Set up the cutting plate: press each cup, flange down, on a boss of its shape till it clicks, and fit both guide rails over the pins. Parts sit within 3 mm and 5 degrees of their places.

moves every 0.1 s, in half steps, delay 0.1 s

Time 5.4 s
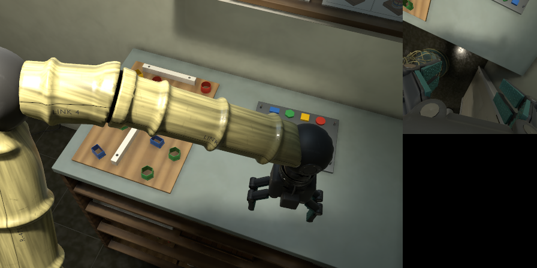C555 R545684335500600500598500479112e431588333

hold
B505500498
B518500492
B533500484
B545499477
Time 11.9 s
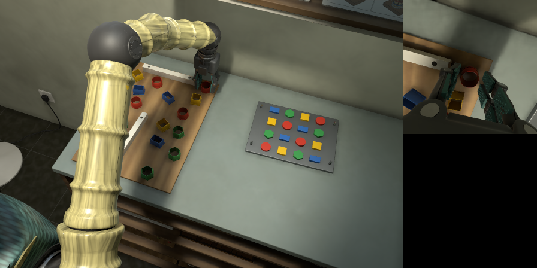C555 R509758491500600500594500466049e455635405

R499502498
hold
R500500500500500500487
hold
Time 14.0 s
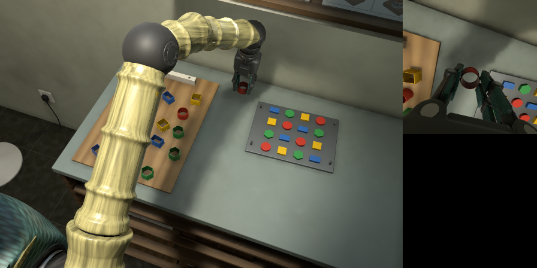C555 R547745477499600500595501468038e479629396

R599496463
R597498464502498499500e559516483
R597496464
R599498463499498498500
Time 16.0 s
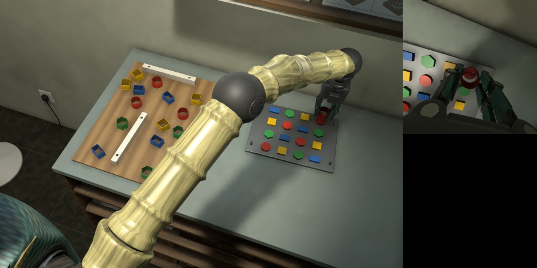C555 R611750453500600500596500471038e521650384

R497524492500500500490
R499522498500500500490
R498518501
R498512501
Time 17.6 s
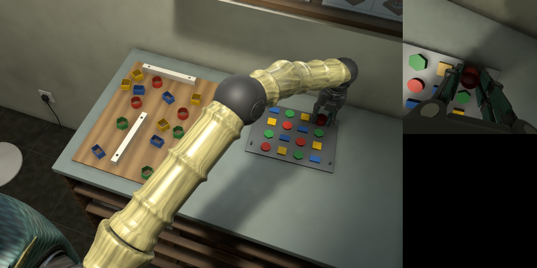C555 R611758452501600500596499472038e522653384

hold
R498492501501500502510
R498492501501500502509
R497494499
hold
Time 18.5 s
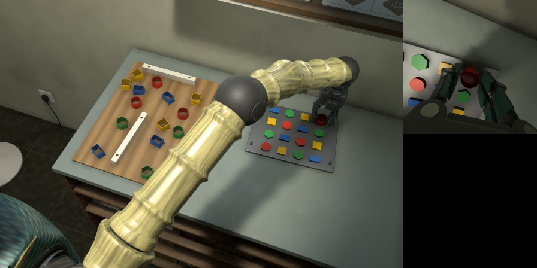C555 R611756452500600500596500471047e522652384

R491464501
R476464504e476472504
R455468509500500500497
R436476513
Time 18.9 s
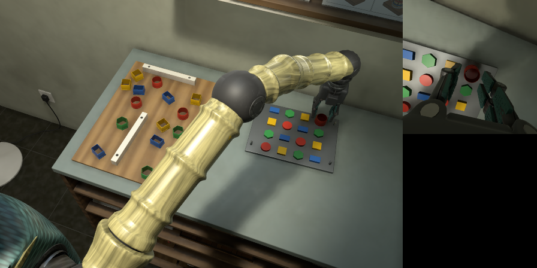C555 R608749453500600501596500471047e518646384

R418480518499498498500
R402488520
R393490521498498501500
R389492523
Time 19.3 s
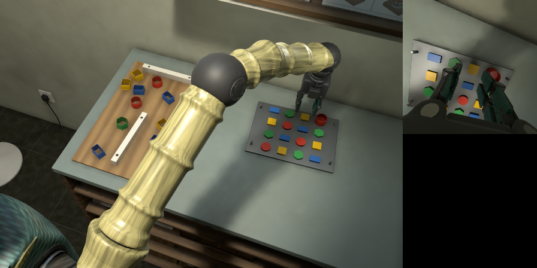C555 R589746457501600500596499472044e504634386

R391494522498498501500e427460517
R391496522e427464517
R389496523500498500500e429468513
R391496522e429472510
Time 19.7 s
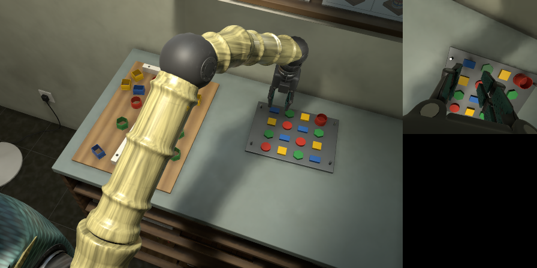C555 R566745462501600500596499473044e488626389

R391496522499498503500e431474509
R392496524499496503500
R392498524
R393500521500498500500
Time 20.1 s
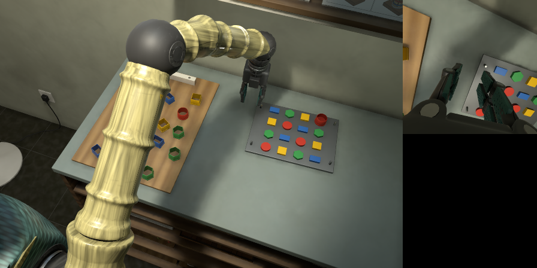C555 R542744467500600500597500475044e473620391

R391502522
R391506522e426492510
R398510522498498501500e432498511
R410512518e444500510
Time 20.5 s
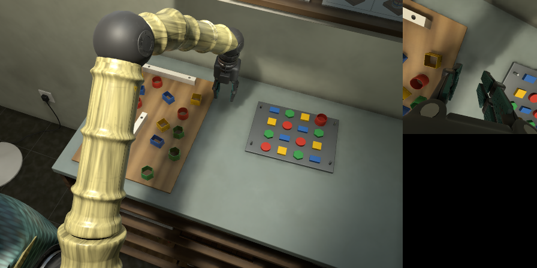C555 R519745471500600500597500476044e457618393

R425514515e456502506
R439514513501498502500e463504506
R449514511e472504505
R461510507e488500501
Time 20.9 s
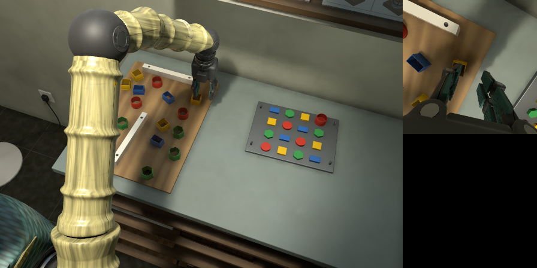C555 R504748475500600500597500478044e449619394

R476506504e502498499
R491502501e506498498
Re504498499
hold
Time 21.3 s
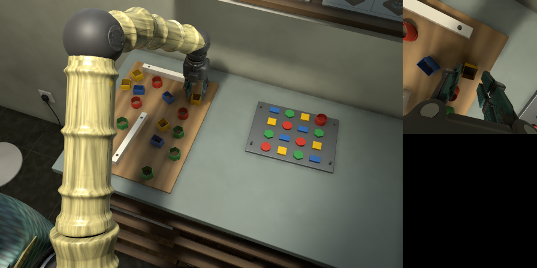C555 R499749476500600500597500478044e449618394

hold
R499512503
R501526504500502500500
R499534503
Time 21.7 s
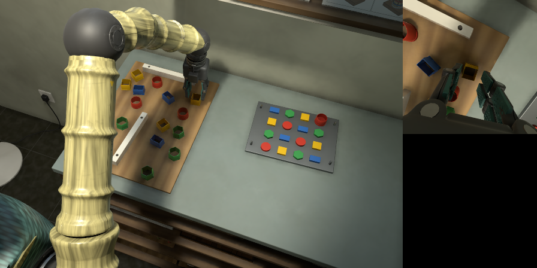C555 R499751476500600500597500477044e449620395

R498530501
R500522500
R500516500
R499510498
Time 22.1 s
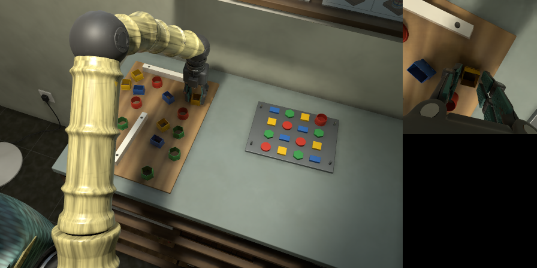C555 R499757476500600500597500477044e451623397

hold
hold
R500498500500500500489
hold
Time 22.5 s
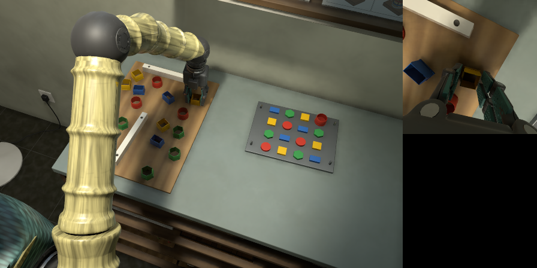C555 R499758476500600500597500477044e451623397

hold
hold
hold
R500494500
R500486500
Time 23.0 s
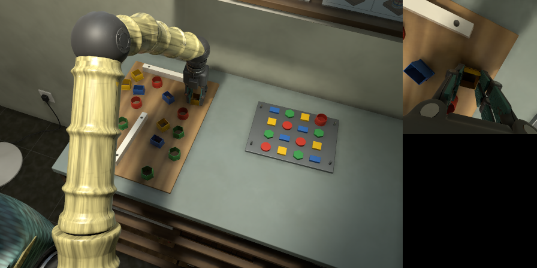C555 R499758476500600500597500477034e451623397

R500472500
R502464499
R514460493
R529460485
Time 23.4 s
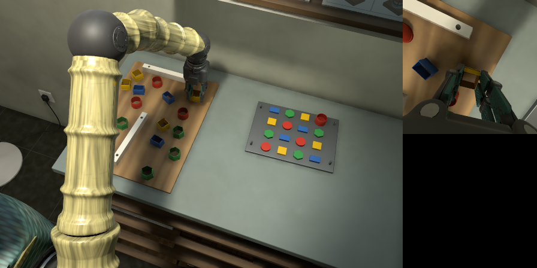C555 R500751476500600500597500477034e450619394

R549470476
R565482467500502500500
R582490460e545490484
R595492454
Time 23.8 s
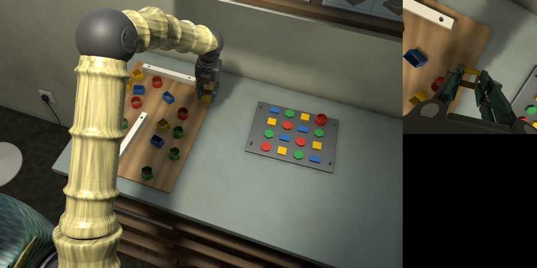C555 R514746469500600500597500476034e458615390

R598494452
R599494450499502498500
R599496450
R599496453500502500500
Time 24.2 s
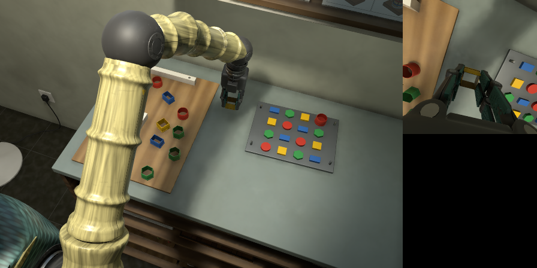C555 R536745458500600500597500475034e473614386

R599496453500502500500e562504481
R601498449e558506482
R598498452499502498500
R598496452
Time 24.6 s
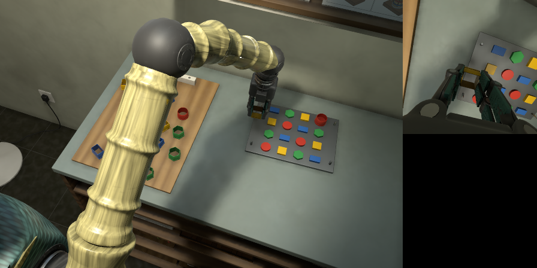C555 R558744448500600500596500474034e487615381

R599498450
R599500450502502499500
R599504453
R598506452e560524481
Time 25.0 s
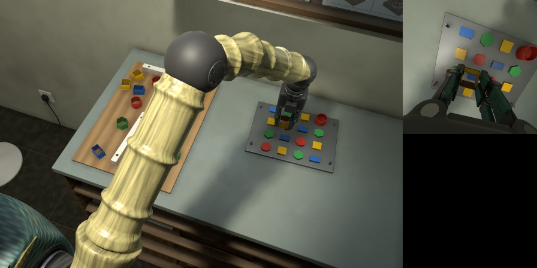C555 R579745437500600500596500473034e502618375

R587510457499502498500
R576512462
R562514469
R552512473
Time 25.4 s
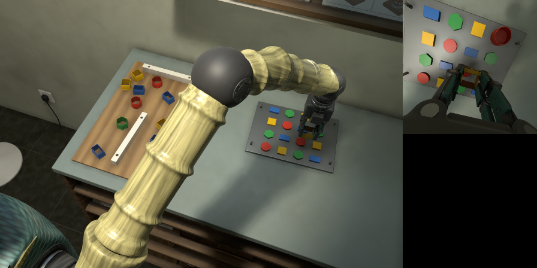C555 R597748429500600500596500472034e513624372

R540510480
R527510486500502500500
R513504494
hold
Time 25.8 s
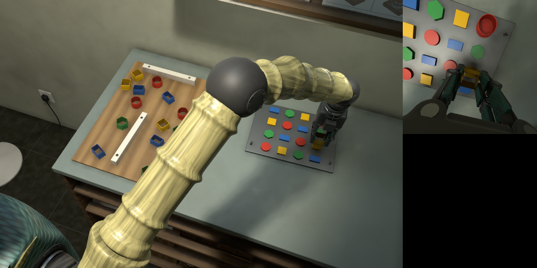C555 R603750425499600500596500471034e518627370

hold
hold
hold
hold
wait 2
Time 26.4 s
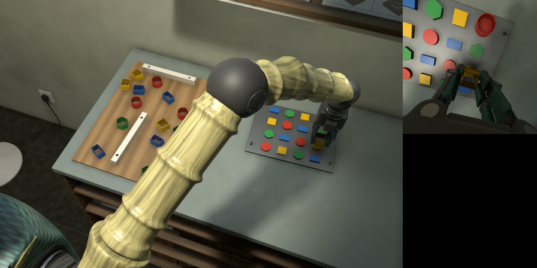C555 R603750425500600500596500471034e518627370

hold
R497508499
R497518499502500499490
R500524500502500499490
R500522500500500500490
R498516501
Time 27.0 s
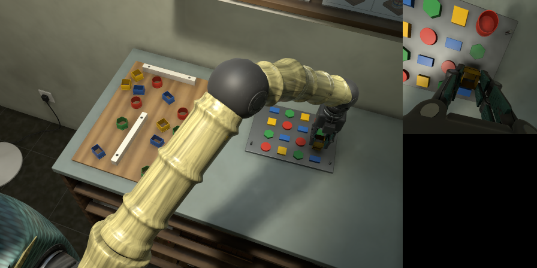C555 R603754425500600500596500471034e519629371

R498512501
R497508499
R499510498
R498516501
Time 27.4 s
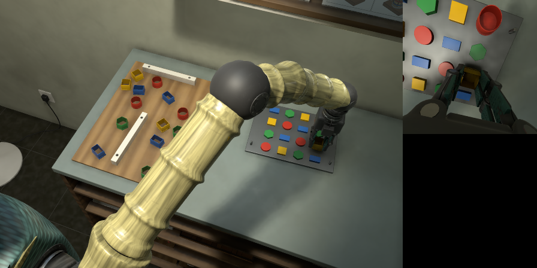C555 R603756425500600500596500471034e519630371

R498520501
R498524501
R498532501
R498534501
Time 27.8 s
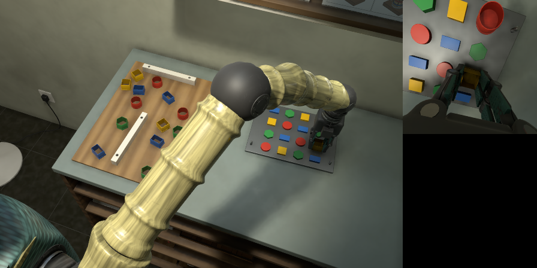C555 R603758425500600500596500471034e520632372

R498532501
R498514501
R498496501
R498492501
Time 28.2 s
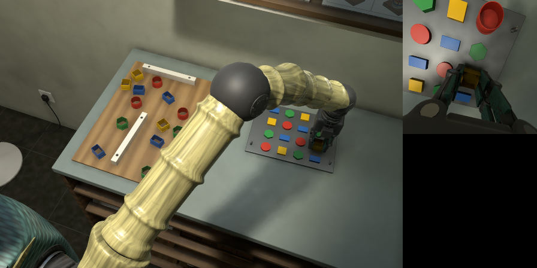C555 R603758425500600500596500471034e520631371

hold
hold
R497492502500498500510
R497492502500498500509
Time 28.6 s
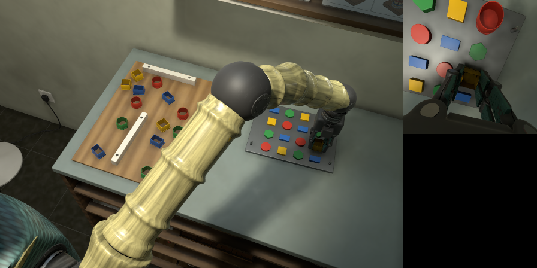C555 R603758425500600500596500471035e520631371

hold
hold
R500496500
R500492500
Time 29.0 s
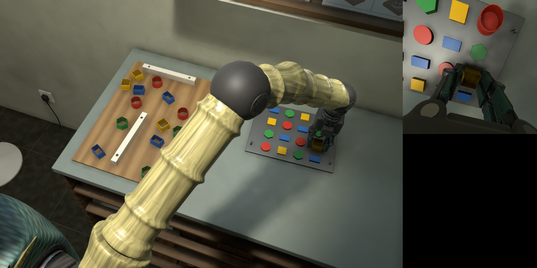C555 R603757425500600500596500472043e520630371

R499482498
R497470499e489486498
R489464498e482478498
R476464497
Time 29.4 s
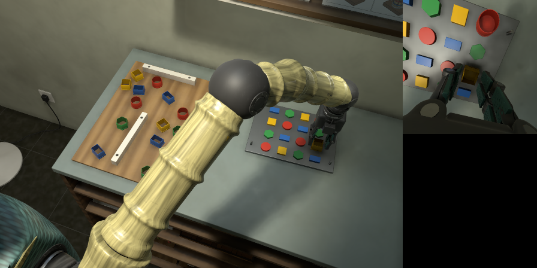C555 R602751425500600500596500472043e517627370

R459468497500498500505
R439476496
R419484495500496500500
R402488492500496500500
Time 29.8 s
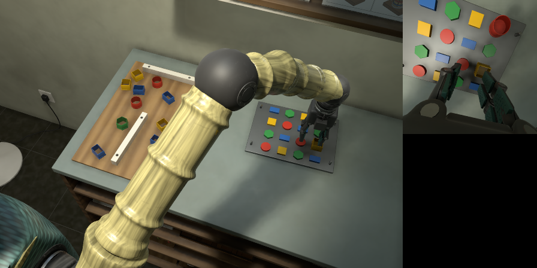C555 R590746424500600500596500474048e509618369

R394490491500496500500
R392492492500496500500e431454499
R392494492498494501500
R393496494
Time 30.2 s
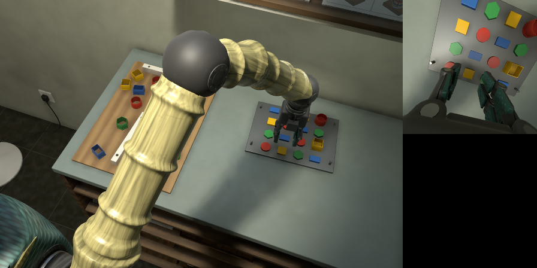C555 R567745423501600500597500477048e494607368

R393496494498496501500
R392496492498494501500
R392498492500494500500
R392498492501496502500
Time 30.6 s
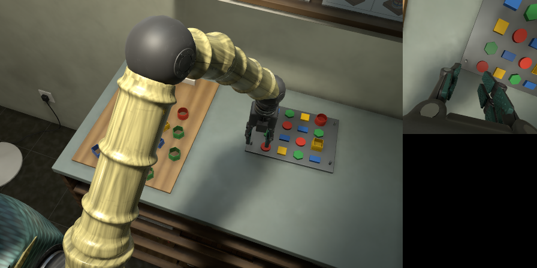C555 R544744421501600500598499481048e480599366

R394498491499496503500e435474494
R395496493498494501500
R393498494498494501500
R393500494
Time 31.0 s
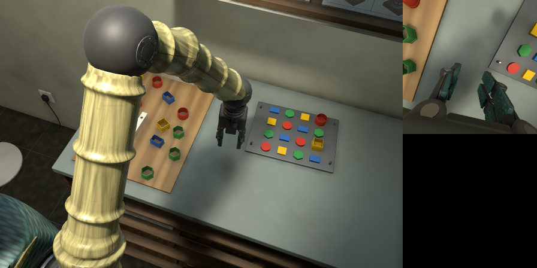C555 R521744419501600500599499484048e465594364

R394502491499496503500
R392506492501494502500
R398510493500494500500
R411512494e447494500
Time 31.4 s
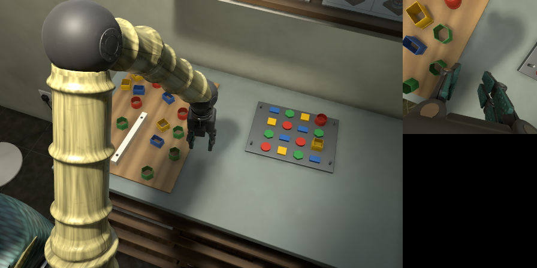C555 R498745418501600500599499488048e452591362

R426514495499498503500e458498502
R439514496499498503500e470500502
R452512497
R462510497500498500500
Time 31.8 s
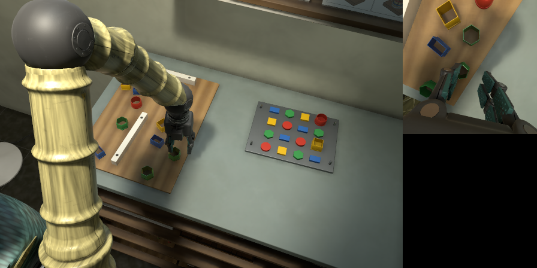C555 R484748417500600500599500489048e444591363

R477508499
R490504500
hold
hold
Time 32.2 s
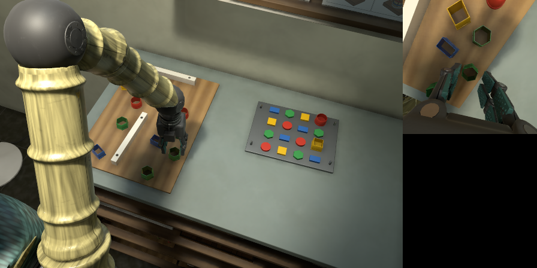C555 R481749417501600500599499490048e442591363

hold
R500512500501502502500
R500526500501506502500
R502532499
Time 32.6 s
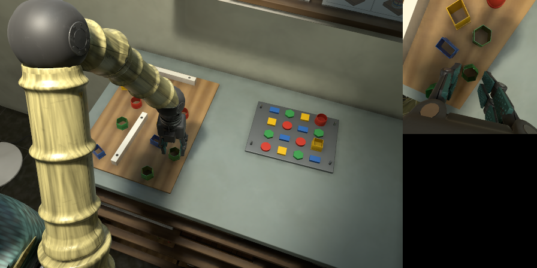C555 R481752416500600500599500488048e444592365

R500530500
R497524499
R499516498
R500510500
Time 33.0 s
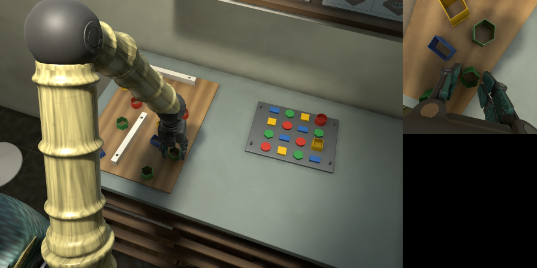C555 R481757416500600500599500487048e447594368

R500504500
hold
R499498498500500500488
hold
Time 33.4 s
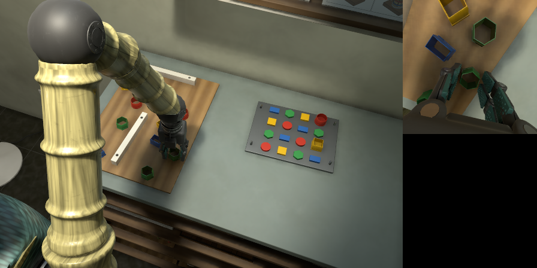C555 R481758416500600500599500487046e447595369

hold
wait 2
R500494500
R500486500
R500474500
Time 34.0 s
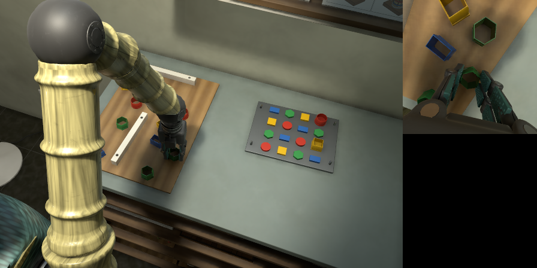C555 R481757416500600500599500487037e447594367

R503464501
R514458503
R531462506500502500500
R553472510e511496495
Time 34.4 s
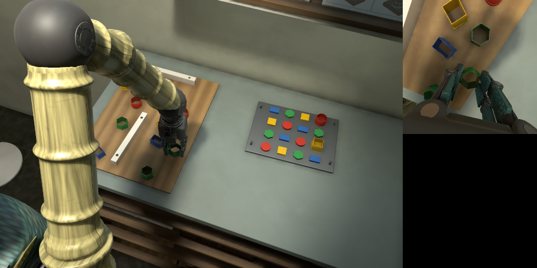C555 R483749417500600501599500487037e445590362

R572482513500502500500e528504505
R589490516499504498500e550510512
R604492520499504498500e562516515
R609494520500504500500e563520517
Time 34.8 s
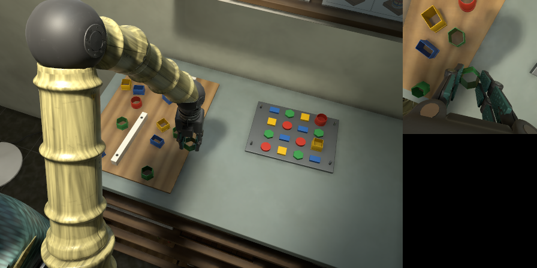C555 R500746420500600500599500484037e455592364

R609496520500504500500
R609496520500504500500
R610496521501504497500
R609498520501504497500
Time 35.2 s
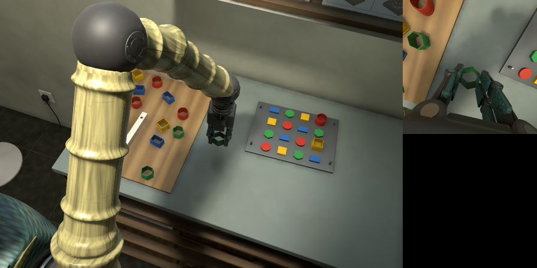C555 R524745424499600500598501481037e470597368

R609498520502504499500
R609496520502504499500
R610498518501504497500e557536516
R609498520499504498500e556540517
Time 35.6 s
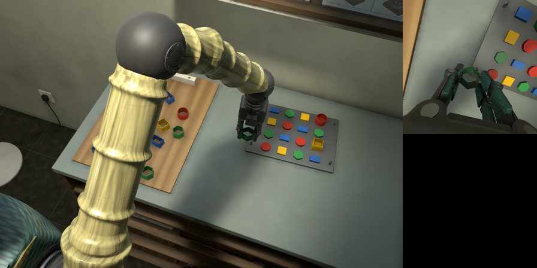C555 R548744428499600500598501479037e485604370

R607498521500504500500e561542514
R607498521502504499500
R610500518502504499500
R609504520502504499500
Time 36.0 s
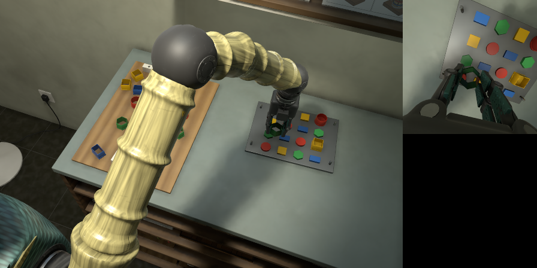C555 R572744432499600500597501476037e499615373

R606508519502504499500
R597512518501504497500
R584514515501504497500
R568514514
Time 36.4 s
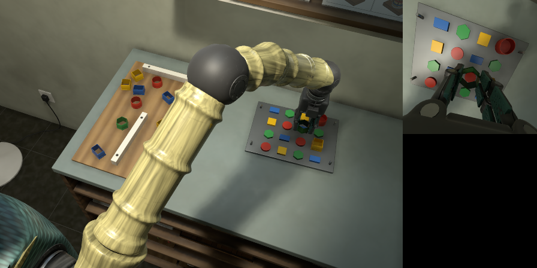C555 R594746436499600499596500473037e513628375

R556512510502502499500
R542510508
R529508507502502499500
R515504504
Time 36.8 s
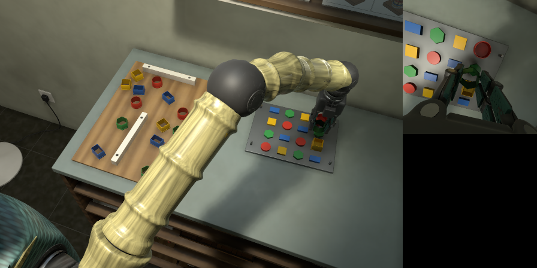C555 R606749438499600500596501472037e520636376

R503500501
hold
hold
hold
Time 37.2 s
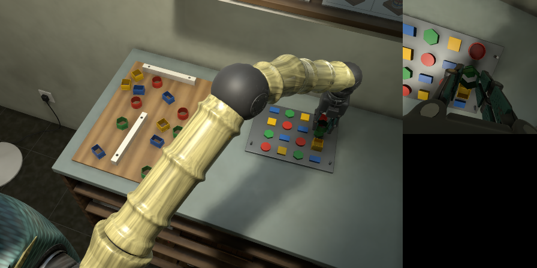C555 R607749438500600500596500471037e520636376

hold
R500510500
R500520500500500500490e498514511
R500524500500500500490e499514513
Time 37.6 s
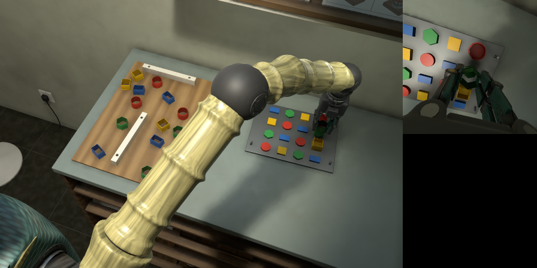C555 R607752438500600500596500471037e520638377

R498522501499500498490e503512508
R497518499e504510502
R496514498500500500500e504508502
R497508499e501504502
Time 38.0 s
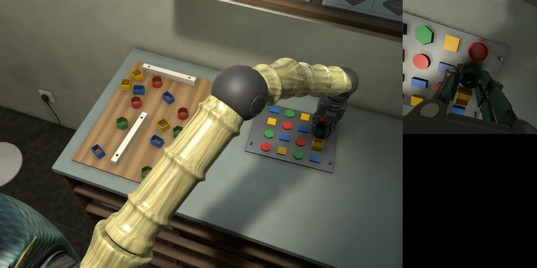C555 R607756438500600500596500471037e520640378

R500508500
R500514500
R498520501
R498526501
